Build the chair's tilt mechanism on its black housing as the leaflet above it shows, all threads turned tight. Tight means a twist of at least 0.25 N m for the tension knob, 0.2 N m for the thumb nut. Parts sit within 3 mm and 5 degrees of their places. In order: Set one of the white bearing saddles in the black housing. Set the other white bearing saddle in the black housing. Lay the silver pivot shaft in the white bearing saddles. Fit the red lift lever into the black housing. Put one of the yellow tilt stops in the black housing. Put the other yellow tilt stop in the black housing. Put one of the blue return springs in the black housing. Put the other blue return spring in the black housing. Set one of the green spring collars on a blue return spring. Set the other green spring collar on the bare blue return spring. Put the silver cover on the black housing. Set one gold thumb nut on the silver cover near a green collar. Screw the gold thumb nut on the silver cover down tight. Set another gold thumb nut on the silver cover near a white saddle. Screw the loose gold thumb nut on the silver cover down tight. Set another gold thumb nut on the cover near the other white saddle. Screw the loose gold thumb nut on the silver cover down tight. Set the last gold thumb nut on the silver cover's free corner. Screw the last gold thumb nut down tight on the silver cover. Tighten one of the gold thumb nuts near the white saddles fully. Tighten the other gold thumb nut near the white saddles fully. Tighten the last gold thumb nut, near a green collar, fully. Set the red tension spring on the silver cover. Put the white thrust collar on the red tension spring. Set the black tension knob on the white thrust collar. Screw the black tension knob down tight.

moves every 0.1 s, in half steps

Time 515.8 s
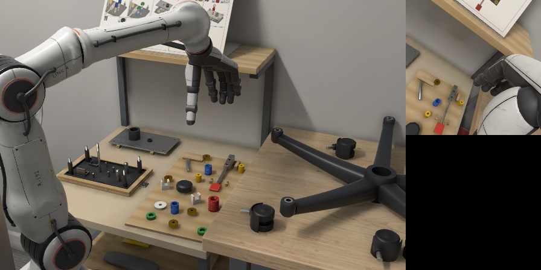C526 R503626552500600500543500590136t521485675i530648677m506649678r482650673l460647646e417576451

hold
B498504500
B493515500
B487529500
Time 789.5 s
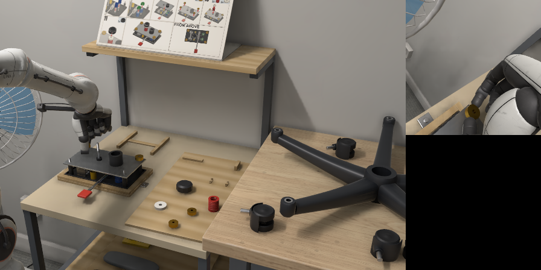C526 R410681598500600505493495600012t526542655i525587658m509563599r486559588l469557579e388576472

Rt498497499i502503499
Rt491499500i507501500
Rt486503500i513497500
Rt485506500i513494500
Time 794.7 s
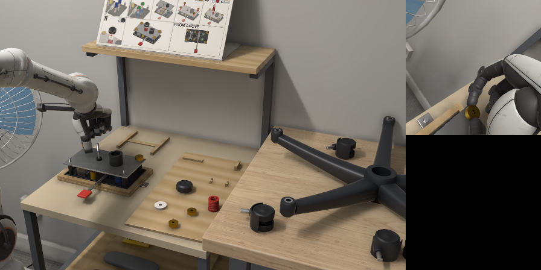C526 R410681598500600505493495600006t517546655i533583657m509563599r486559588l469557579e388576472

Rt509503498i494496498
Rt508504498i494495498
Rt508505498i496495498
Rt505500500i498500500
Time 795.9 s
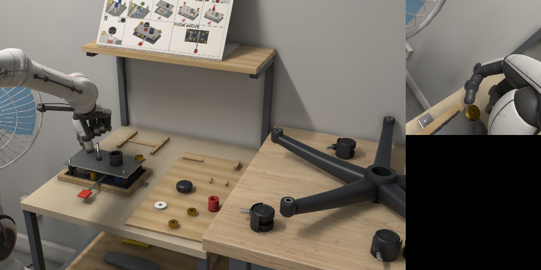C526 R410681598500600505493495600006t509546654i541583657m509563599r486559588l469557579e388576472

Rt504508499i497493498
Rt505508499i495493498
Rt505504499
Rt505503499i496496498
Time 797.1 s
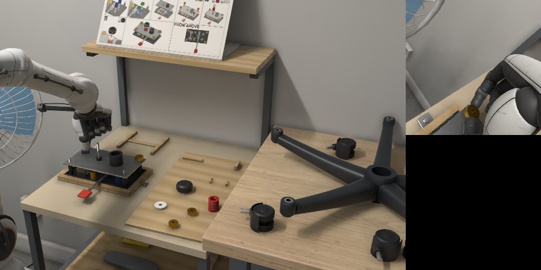C526 R410681598500600506493494600009t525544655i525585658m509563599r486559588l469557579e388576472

Rt502496499i499505499
Rt501496499
Rt495497500i504503500
Rt489501500i510499500
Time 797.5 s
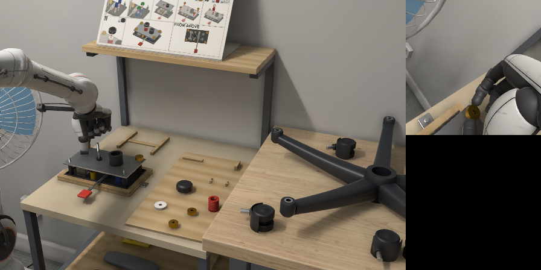C526 R410681598500600505493495600015t523540654i528590657m509563599r486559588l469557579e388576472

Rt485504500i514495500
Rt487506500i511494500
Rt495507500i505494500
Rt501507499i498493499
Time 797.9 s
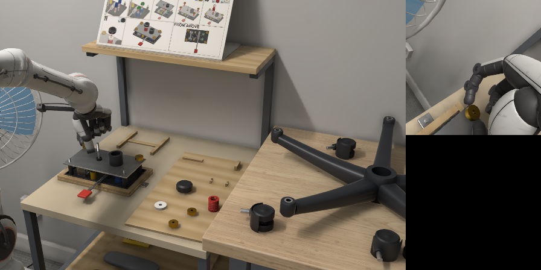C526 R410681598500600505493495600004t509547654i541582657m509563599r486559588l469557579e388576472

Rt505508499i495492498
Rt505505499
Rt505504499i497496498
Rt506503499i496497498
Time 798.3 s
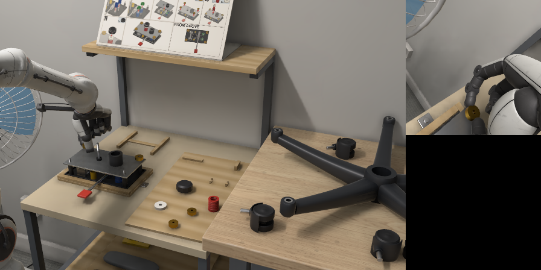C526 R410681598500600506493495600001t512549654i538580657m509563599r486559588l469557579e388576472

Rt507502498i495497497
Rt509502498i494497497
Rt509502498i493497497
Rt510503498i494496497
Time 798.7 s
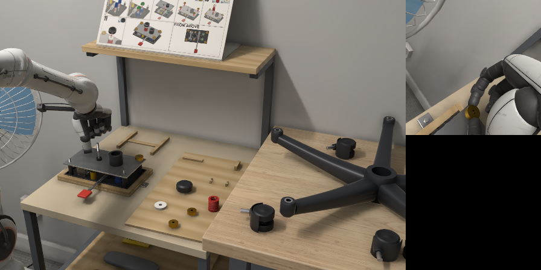C526 R410681598500600505493495600007t519545654i530584657m509563599r486559588l469557579e388576472

Rt509505498i495496497
Rt507506498i497495498
Rt504500500i498500500
Rt503497500i499503500
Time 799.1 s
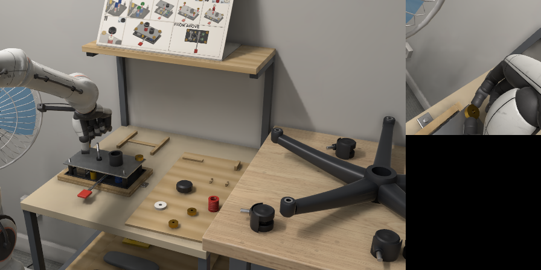C526 R410681598500600505493495600010t525543655i525586658m509563599r486559588l469557579e388576472

Rt502496500i499505500
Rt498497499i502503499
Rt491499500i508501500
Rt486503500i513497500
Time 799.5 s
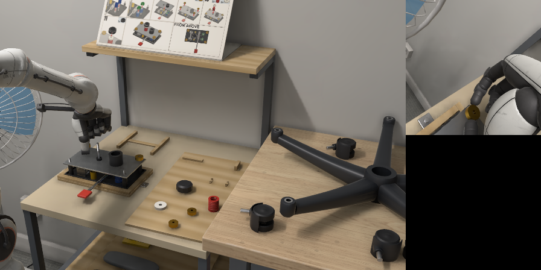C526 R410681598500600505493495600015t520540654i531589657m509563599r486559588l469557579e388576472

Rt485506500i513494500
Rt492507499i508494499
Rt499507500i501493499
Rt504508499i496493498
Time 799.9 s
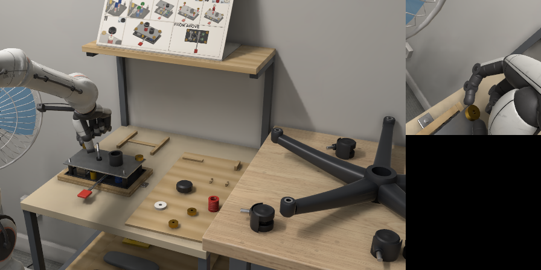C526 R410681598500600505493495600002t510548654i540581657m509563599r486559588l469557579e388576472

Rt505507499i495493498
Rt505504499i496495498
Rt506503499i496496498
Rt507502499i495497498
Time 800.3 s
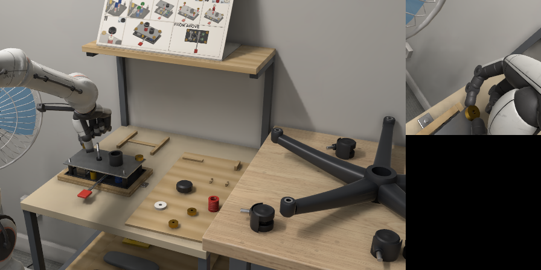C526 R410681598500600506493495600002t512549655i537581657m509563599r486559588l469557579e388576472

Rt508502498i494497498
Rt509502498i493497498
Rt510503498i494497498
Rt510504498i495496497
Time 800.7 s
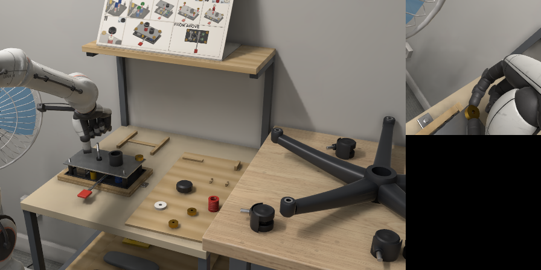C526 R410681598500600506493495600008t520544655i529585658m509563599r486559588l469557579e388576472

Rt509506497i497495497
Rt507506498
Rt503499500i498502500
Rt502496500i499505500
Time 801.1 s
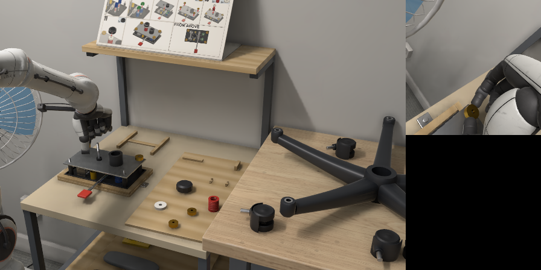C526 R410681598500600506493494600011t525543655i525586658m509563599r486559588l469557579e388576472

Rt500496500
Rt494498500i505502500
Rt488502500i511498500
Rt485505500i514495500
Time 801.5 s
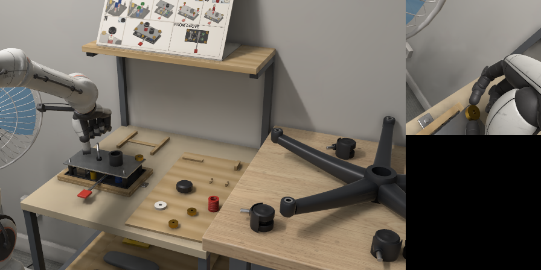C526 R410681598500600505493495600013t516541655i534588658m509563599r486559588l469557579e388576472

Rt489506499i510493499
Rt496506499i503494499
Rt503507499i498493498
Rt505508499i496493498
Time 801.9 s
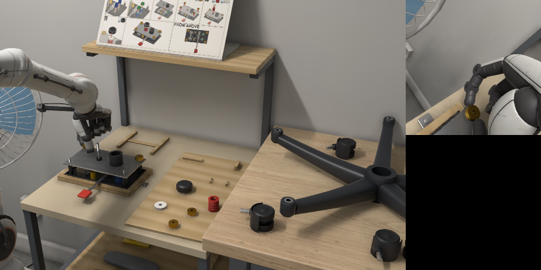C526 R410681598500600505493495600002t510548654i539581657m509563599r486559588l469557579e388576472

Rt505505499i496494498
Rt505504499i496495498
Rt506503499i495496498
Rt507503499i494497498
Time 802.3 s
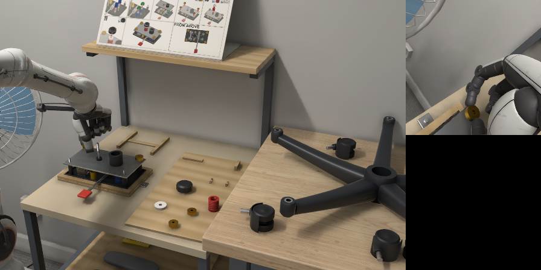C526 R410681598500600506493495600003t512548655i536582657m509563599r486559588l469557579e388576472

Rt509503498i493497497
Rt510503498i493497497
Rt510504497i494496497
Rt509505498i496495498
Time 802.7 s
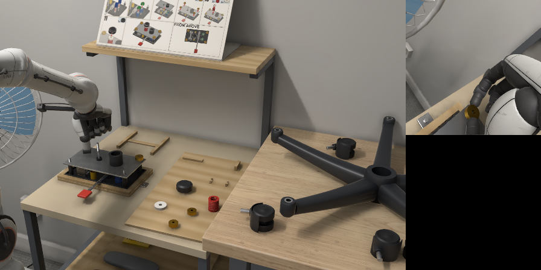C526 R410681598500600505493495600008t521544655i527585657m509563599r486559588l469557579e388576472

Rt507506498
Rt504499500i499500500
Rt502496500i499503500
Rt501495499i499504499
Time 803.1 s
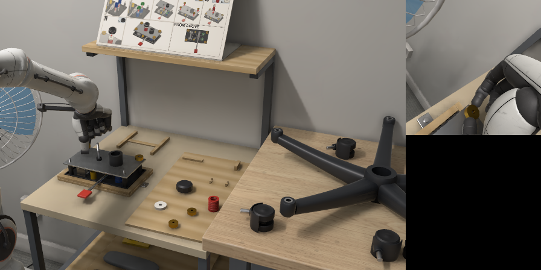C526 R410681598500600505493495600013t526541655i525587658m509563599r486559588l469557579e388576472

Rt497497499i503503499
Rt490500500i509500500
Rt485504500i513496500
Rt486506500i512494500
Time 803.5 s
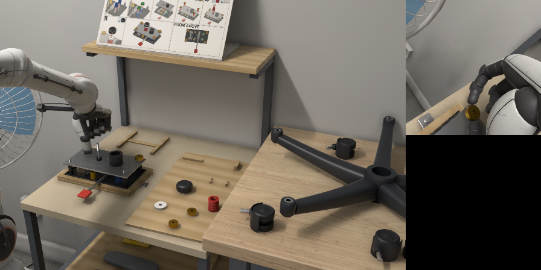C526 R410681598500600505493495600012t513542654i537587657m509563599r486559588l469557579e388576472

Rt493507500i506494500
Rt501507500i500493499
Rt505508499i496493498
Rt506506499i496494498
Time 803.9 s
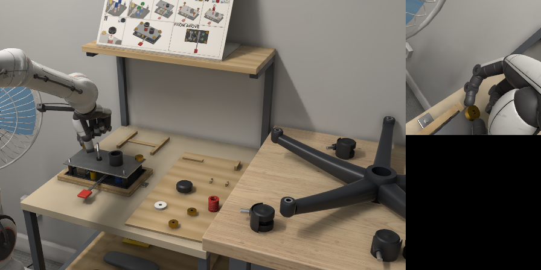C526 R410681598500600505493495600001t511549654i539580657m509563599r486559588l469557579e388576472

Rt505504499i496495498
Rt506503499i496496498
Rt507503498i495497497
Rt508503498i494497497
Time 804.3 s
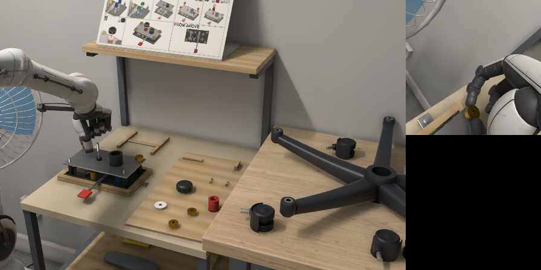C526 R410681598500600505493495600004t514547655i536582657m509563599r486559588l469557579e388576472

Rt509503498i493497497
Rt509503498i493496498
Rt509504498i494495498
Rt508505498
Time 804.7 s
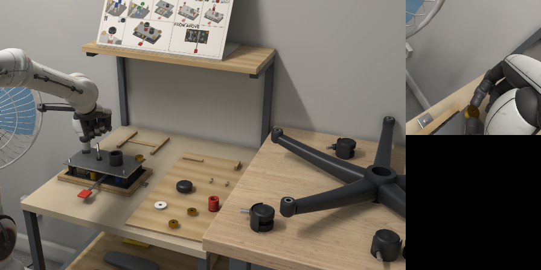C526 R410681598500600505493495600008t523544655i526585658m509563599r486559588l469557579e388576472

Rt504500499i498500499
Rt502498499i499503499
Rt501495499i499505499
Rt499496500i501504500
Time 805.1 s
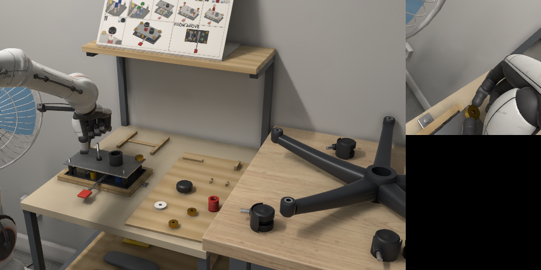C526 R410681598500600505493495600014t526541654i525589657m509563599r486559588l469557579e388576472

Rt493498500i507501500
Rt487503500i512497500
Rt485506500i514494500
Rt490507500i509494500
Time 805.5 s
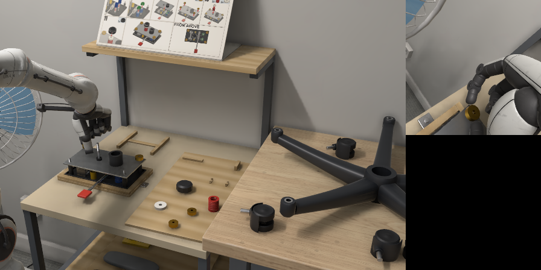C526 R410681598500600505493495600009t511544654i540585657m509563599r486559588l469557579e388576472

Rt497507500i502494499
Rt503507499i496493498
Rt505507499i495493498
Rt505504499
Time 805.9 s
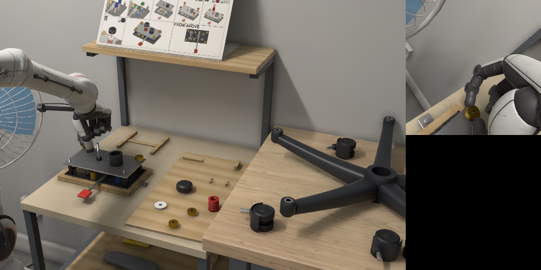C526 R410681598500600505493495600000t511550654i538580657m509563599r486559588l469557579e388576472

Rt505503499i496496498
Rt507502499i496497498
Rt508502499i495497498
Rt509502498i494497497
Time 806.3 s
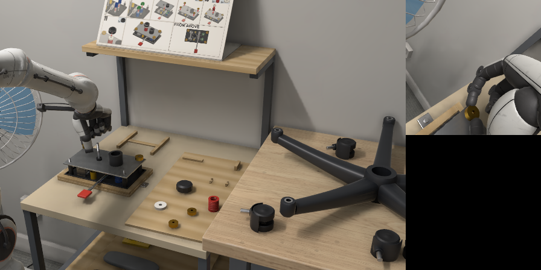C526 R410681598500600506493495600004t515547655i534582658m509563599r486559588l469557579e388576472

Rt509503498i493497498
Rt509504498i493496498
Rt509505498
hold
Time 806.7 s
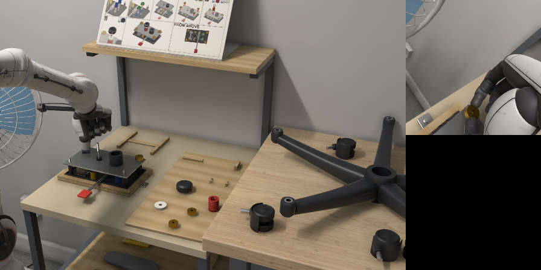C526 R410681598500600506493495600008t524544655i526584658m509563599r486559588l469557579e388576472

Rt504499499i499502499
Rt502496499i499505499
hold
Rt495497500i504503500
